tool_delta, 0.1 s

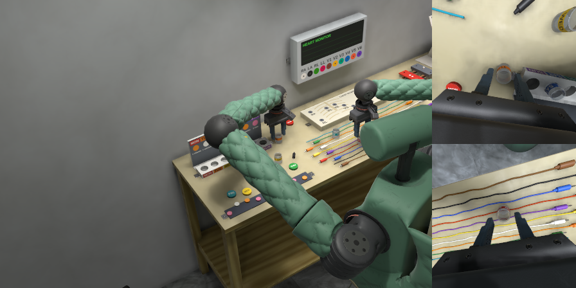R 483 1213 1572, 0 100 0, -88 0 -47, 45. L 132 1236 1643, 0 100 -1, -88 0 -47, 45. Base. Camera 1279, -7 61 79, 99 12 0

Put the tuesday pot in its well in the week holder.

R500500500500500500500 L501499503500500500500 B500500500
